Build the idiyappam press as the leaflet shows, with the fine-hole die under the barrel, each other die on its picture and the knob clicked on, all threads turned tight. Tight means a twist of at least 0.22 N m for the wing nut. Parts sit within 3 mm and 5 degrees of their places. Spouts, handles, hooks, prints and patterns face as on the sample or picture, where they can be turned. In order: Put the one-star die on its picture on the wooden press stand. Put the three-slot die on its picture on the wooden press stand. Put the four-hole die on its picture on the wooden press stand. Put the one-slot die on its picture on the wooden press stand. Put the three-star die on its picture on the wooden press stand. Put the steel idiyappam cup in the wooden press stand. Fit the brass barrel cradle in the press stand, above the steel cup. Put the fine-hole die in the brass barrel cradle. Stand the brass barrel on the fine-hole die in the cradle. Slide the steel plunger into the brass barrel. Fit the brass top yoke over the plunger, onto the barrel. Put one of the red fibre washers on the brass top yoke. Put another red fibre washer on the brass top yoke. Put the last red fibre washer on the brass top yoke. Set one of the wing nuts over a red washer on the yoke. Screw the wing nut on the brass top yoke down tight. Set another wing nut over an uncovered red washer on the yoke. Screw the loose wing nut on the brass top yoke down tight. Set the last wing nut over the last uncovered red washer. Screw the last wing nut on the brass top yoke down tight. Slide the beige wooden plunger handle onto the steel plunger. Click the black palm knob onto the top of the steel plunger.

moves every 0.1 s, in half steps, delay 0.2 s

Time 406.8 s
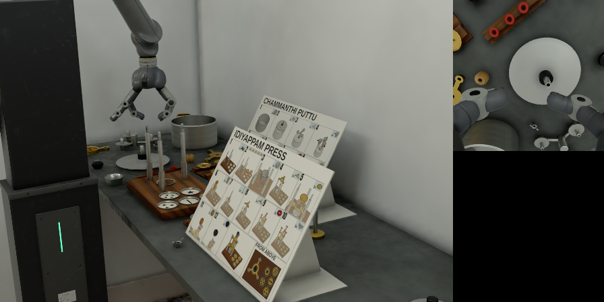C516 R439619758499600500401499511049t500462662i530623659m500535662r470623659e396472717

R582546473501516499500
R580544473501516499500i500501499r500501499
R580544473500516500500i500502498r500502498
R580546473500516500500
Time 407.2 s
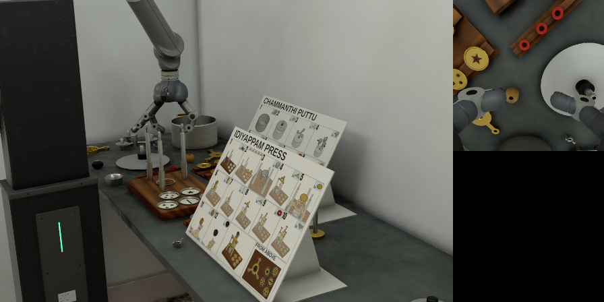C516 R457630752499600500403499523052t500462661i530623659m500537663r470623659e409481719

R571542476501514499500e546546507
R562534481500512497500e536538506
R546526485500508497500e528530502
R532518489501506499500
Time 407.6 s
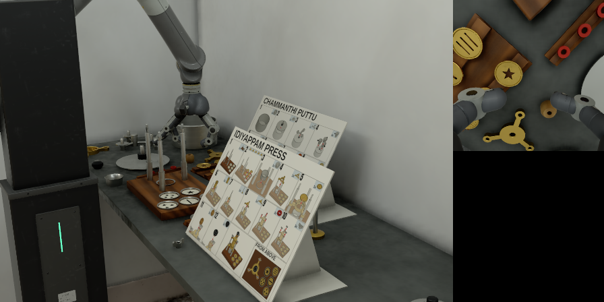C516 R474640746499600500406500534052t500462661i530623659m500537663r470623659e420491721

R517510494
Ri500503497
hold
hold
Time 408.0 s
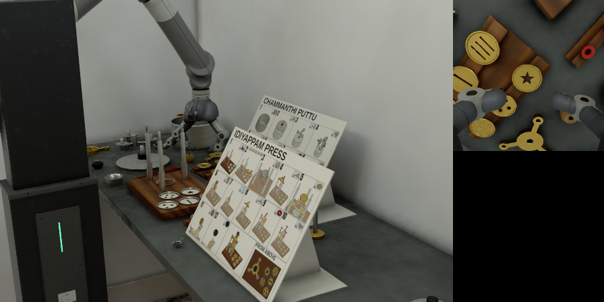C516 R478642745500600500407500536052t500462661i530623659m500537663r470623659e423494720

R500522500
R501544499
R503552500
R501546501
